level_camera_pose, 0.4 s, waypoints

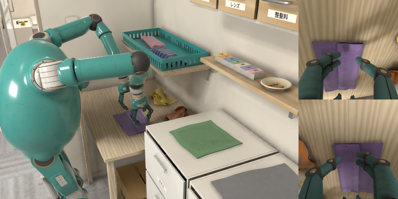R -53 807 1424, 11 98 13, -91 16 -38, 36, tips 0 -27 146, 12 26 147, -12 26 147. L -129 808 1601, 18 98 -5, 91 -15 39, 36, tips 0 27 145, 12 -26 147, -12 -26 147. Base. Camera 868, -1 43 90, 100 3 0
R487702606511598513409516462036t500500500i500500500m500500500 L468702650518598495591485539036t500500500i500500500m500500500 B500500500

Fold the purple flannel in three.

R492705611498600500408498461035t500501500i500501500 L475705650498600498592502540035i500501500m500501500
